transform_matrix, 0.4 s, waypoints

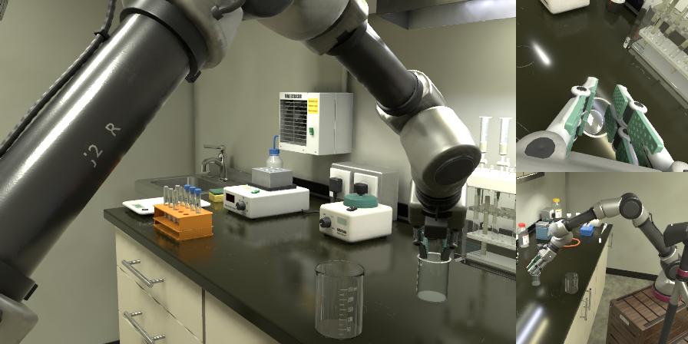R 658 574 101, 8 70 -71, 99 -12 0, 24. Camera 554 -319 353, -22 96 -16, 98 22 0
matrix: 0.087 0.993 0.080 0.658 0.702 -0.118 0.702 0.574 0.706 -0.005 -0.708 0.101; gripper: 0.024

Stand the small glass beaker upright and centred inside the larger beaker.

matrix: 0.091 0.993 0.077 0.642 0.702 -0.119 0.702 0.558 0.706 -0.009 -0.708 0.166
